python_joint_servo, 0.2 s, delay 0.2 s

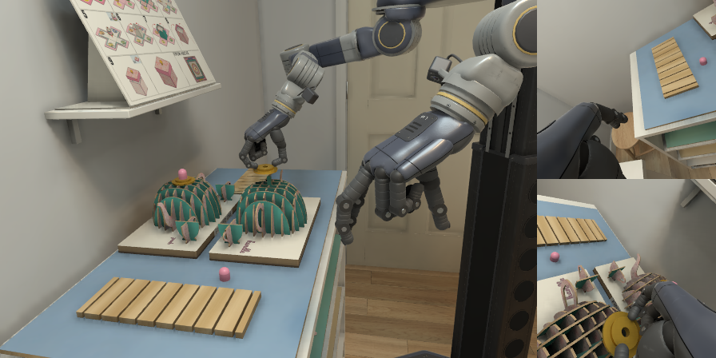R joints 47 78 -100 115 38 -74 77, 469 -128 160, 1 2 -100, 100 0 1, 20, tips 17 22 107, 17 69 108, 6 45 63, -10 42 56, -22 42 51. L joints 93 94 -95 111 85 -47 12, 435 360 223, 0 -1 -100, -99 17 0, 96, tips 15 12 123, 24 -105 125, 6 -106 126, -10 -40 66, -21 -39 60. Torso joints 690. Base. Camera 682 744 436, -23 -92 -32, -96 26 -6
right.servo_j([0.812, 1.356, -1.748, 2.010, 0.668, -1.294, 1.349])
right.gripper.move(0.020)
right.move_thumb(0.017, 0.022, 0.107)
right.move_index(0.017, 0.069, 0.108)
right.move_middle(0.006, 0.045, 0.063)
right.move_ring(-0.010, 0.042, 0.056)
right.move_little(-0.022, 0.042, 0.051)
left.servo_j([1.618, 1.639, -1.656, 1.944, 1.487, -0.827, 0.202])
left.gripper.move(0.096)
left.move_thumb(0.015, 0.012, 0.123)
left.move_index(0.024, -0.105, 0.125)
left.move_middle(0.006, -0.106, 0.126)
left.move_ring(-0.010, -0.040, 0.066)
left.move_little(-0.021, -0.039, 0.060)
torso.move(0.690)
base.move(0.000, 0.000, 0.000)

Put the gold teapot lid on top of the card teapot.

right.servo_j([0.785, 1.334, -1.765, 2.003, 0.637, -1.297, 1.378])
right.gripper.move(0.005)
right.move_thumb(0.017, 0.028, 0.104)
right.move_index(0.018, 0.063, 0.105)
right.move_ring(-0.011, 0.042, 0.056)
right.move_little(-0.021, 0.041, 0.051)
left.servo_j([1.618, 1.636, -1.659, 1.943, 1.484, -0.825, 0.201])
left.move_thumb(0.015, 0.013, 0.123)
left.move_index(0.024, -0.106, 0.125)
left.move_little(-0.020, -0.039, 0.060)
torso.move(0.692)
